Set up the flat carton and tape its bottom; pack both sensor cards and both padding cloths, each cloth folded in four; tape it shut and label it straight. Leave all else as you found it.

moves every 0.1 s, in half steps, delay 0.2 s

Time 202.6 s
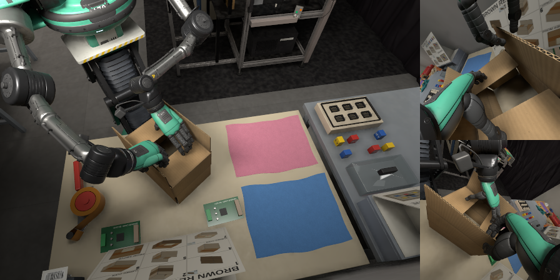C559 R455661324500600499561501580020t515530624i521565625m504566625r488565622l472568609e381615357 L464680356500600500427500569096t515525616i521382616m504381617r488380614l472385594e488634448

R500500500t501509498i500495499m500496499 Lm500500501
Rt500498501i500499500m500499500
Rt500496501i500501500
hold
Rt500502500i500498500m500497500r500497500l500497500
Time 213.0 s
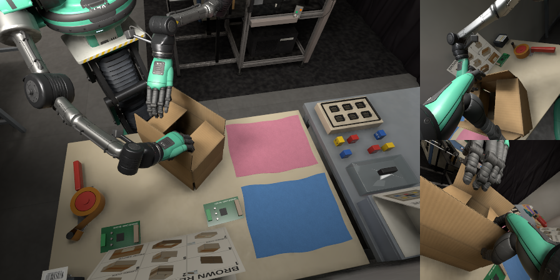C559 R473673343513598515567480571041t515519624i521575625m504575625r487575622l473577609e387626365 L457652382500600500520500598096t515533610i521374611m504374612r487373608l470378587e508621475

R505508504505500497500 L502504489500526500500i500499499r500499499
R505508504505500497500 L502504489500526500500t500501499i500499499m500499499r500498498l499498498
R502508504 L504504490500526500500r500499499
R500512503t501501500r500499500l500499500 L504504490500528503500t500502498i500499498m500498498r500499499
R500512503i500499500m500499500r501500500 L504504490500528503500i500499499r500499499
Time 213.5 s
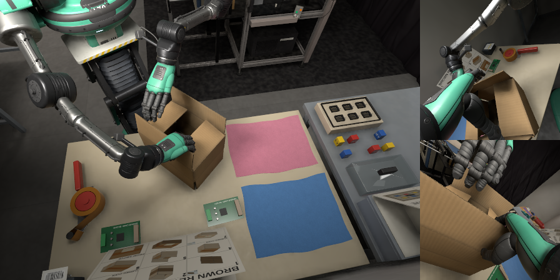C559 R474675344517597519566474570042t514518624i521575625m504575625r487575622l473577609e388626366 L458653379501600501543499590096t515534608i521372609m504372610r487371606l470378587e508620473

R500514503m501500500r500499500l500501500 L505504488500526500500i500498499l500499498
R500516503t501507500i500497500m500499500r500495500l500501500 L505504488500524500500r500499499
R502516501t501509500i500497500m500499500 L505504488500520500500
R502514501t501509499 L505502491500516500500
R500514503 L504502495500510500500
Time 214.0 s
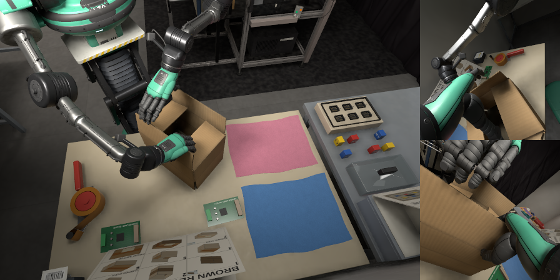C559 R474676344517597519566475571041t515518624i521574625m504575625r487572622l473578609e389626366 L459654376500600501563499577096t514536607i521370607m504370609r487370605l470377586e507620470

L503500497500506500500
hold
Rt500504500i500499500 L501500498
Rt500502500i500500499
Rt500501500i500501500m500501500
Rt500501500
Rt500501500
Rt500501500l500501500 L503500497
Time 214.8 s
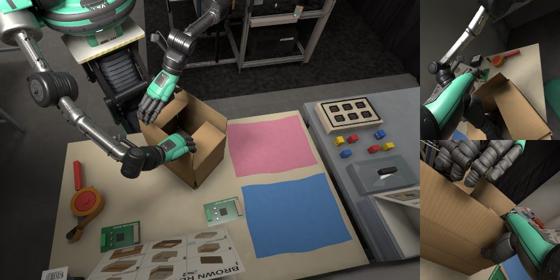C559 R475677344517597518566475571039t515520624i521573625m504574625r487570622l473578609e389626366 L459654375500600500568499573096t514536607i521370607m504370609r487369605l470378586e507621468

Rt500501500i500501500
hold
Rt500501500
Rt500502500
R497506500500500503500t500503500i500499500
R497500500499496504500t500505500i500498500m500499500
R497488497495492506500r500499500
R497476497491490508500m500498500
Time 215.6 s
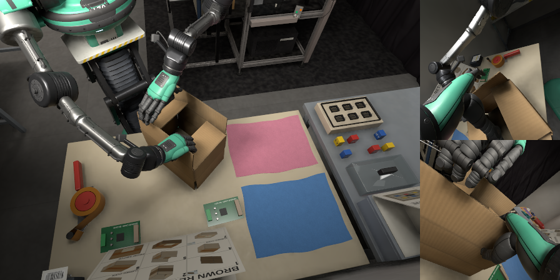C559 R475677344517597518566475571040t515519624i521574625m504575625r487570622l472579609e389626366 L459654375500600500568499573096t514536607i521370607m504370609r487369605l470378586e507621468

R498464496486490509500t500502499m500499500
R497464497488490511500t500499500r500502500l500499500
R498464496488490511500m500499500r500503500l500495500
R498466493488490511500
R498466493488492508500t500503500i500496500m500495500r500498500
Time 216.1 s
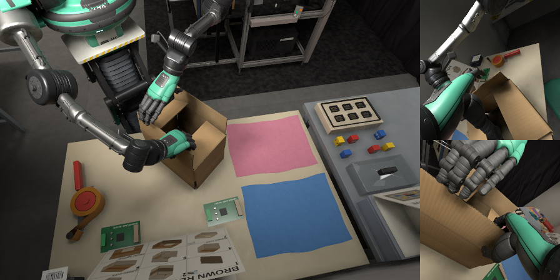C559 R474671343509599511561486578034t515523624i521572625m504573625r487569622l472579609e391622365 L460654375500600500568499573096t514536607i521370607m504370609r487369605l470378586e507621468

R500470494489494506500t500504499i500498500m500499500l500496500
R497478497492496506500t500502500m500499500l500498500
R500482500495496506500t500501500i500499500m500499500r500497500l500495500
R500488500t500503500i500497500
Rt500501500i500498500l500498500
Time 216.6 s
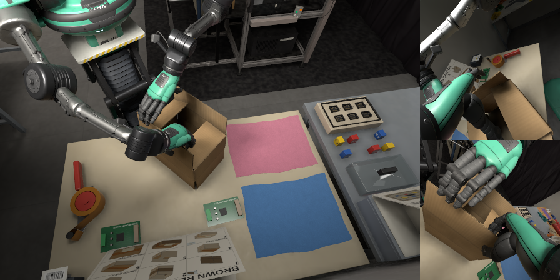C559 R473663341501600502556498583030t515525624i521570625m504571625r487569622l472572609e393617364 L460654375500600500568499573096t514536607i521370607m504370609r487369605l470378586e507621467

Rt500501500l500499500
Rt500506499i500497499m500498500 L500500500
Rt500499500i501500500m500499500
Rt500504499i500497500m500499500r500496500l500496500
Rt500502501i500497501m500496501r500494500l500495500
Ri500496500m500496500r500494500l500494500
Rt500502501i500495500m500495500r500494500l501494500
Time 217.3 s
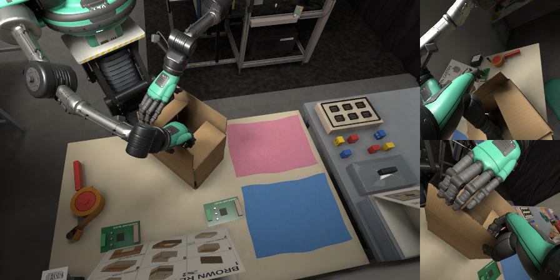C559 R473662341499600500555500583024t515528624i521566625m504568625r487566622l472568609e394615364 L460654375500600500568499573096t514536607i521370607m504370609r487369605l470378586e507621468

Rt500504500i500494500m500494500r500494500l501494500
Rt499505500m500495500r500494500l500494500
Rt499505500i500494500m500495500r500494499l500494500
Rt500505500i500494500m500494500r500495499l500495500
Rt500505500i500494500m500495500
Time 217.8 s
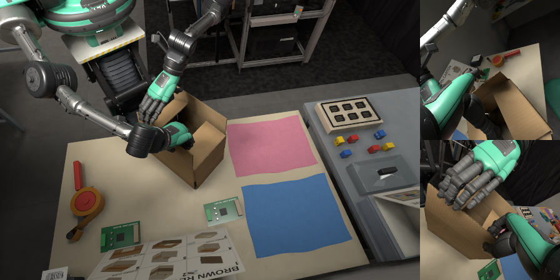C559 R473662341500600500555500583010t515534625i521559626m504560626r487556622l473558609e394615364 L460654375500600500568499573096t514536607i521370607m504370609r487369605l470378586e507621468

Rt500505500i500494500m500494500
Rt500504498i500496498m500499499r500497500l500497500
Rt501512495i499492496m500498498
Rt502521491i499489495m500497497
Rt503524490i499491495m500496498r501497499
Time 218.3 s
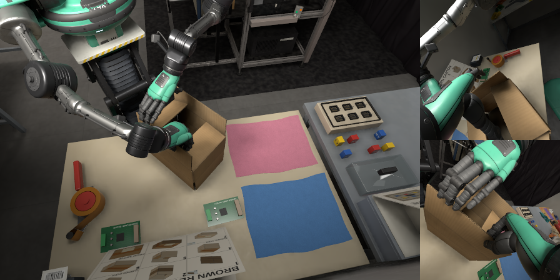C559 R473662341500600500555500583001t515538625i522553627m504553626r487551621l472553610e394615364 L460654375500600500568499573096t514536607i521370607m504370609r487369605l470378586e507621468

hold
Rm501498499
R496498499t502521492i499489495m501497499 Li500501500
R489498491t502519492i499487494
R482498484500502500500 L500496500t501499501i500503501r500502502l500499499
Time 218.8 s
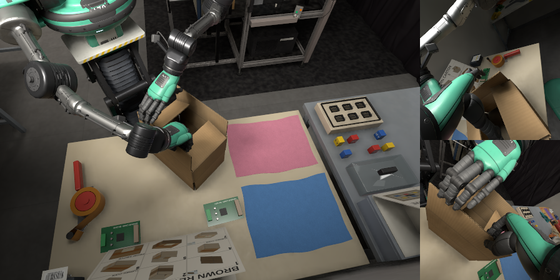C559 R473662341500600500555500583000t515540624i521554626m504552624r487550622l472551610e394615364 L460654375500600500568499573096t514536607i521370607m504370609r487369605l470378586e507621468

R479496479500504500500 Lt501496504i499504503m500502501
R476498479 L497494500500494500500t501500500i500499499m501500500r500502502
R477498480500502500500 L497496500500484500500t500497502i499500500m500501501
R480500483500502500500 L498496499500474500500t500499501i500500501m500501502r500502501l500501501
R482498484500504500500 L498498496499470502500t500499500i500500501m500501500
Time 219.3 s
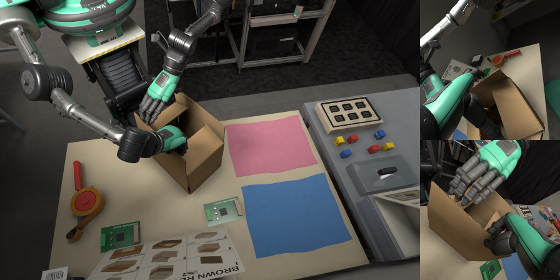C559 R469662337500600500557500582000t516540624i523554626m504552624r488549622l472551610e391616362 L460654375500600501567499574096t515534609i521373609m504371609r487371606l470377586e507620468

R482498484 L497498495499468502500t500496503i500502502m500502501r500502502l500501502
R483498486i497487495m500496498r501497498 L495498493500466500500t500500501i500501500m500501500e503496500
R486498485500502500500 L492498491498466499500t500498501i500502501m500501501r500501502l501501502
R488498487 L489498488498468499500t500501500i500502502m500501502r500501501
R488498490500502500500 L485496484500468500500i500499500m500499500r500502501l500501501
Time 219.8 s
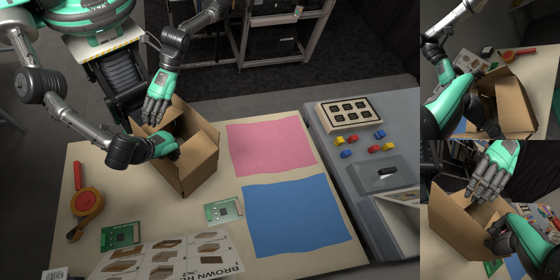C559 R464662333500600500559500581000t516540624i522554626m504552624r488549622l472551610e387617360 L459653374499600500545500589096t515531611i521374610m504373610r487374608l470378588e507620469

R488498490t501518493r500498499 L483496480500468500500t500497502i500501501m500501500
R488500490500502500500 L484498478500468500500t500499501m500501501l500501501
R489500491 L486500477500468500500t500498501i500503502m500502501r500501501
R489500491 L490500478498466499500t500501500m500501502r500501501l501501501
R489498491500502500500e491492492 L494498479500466497500i500501500m501500500r500501501
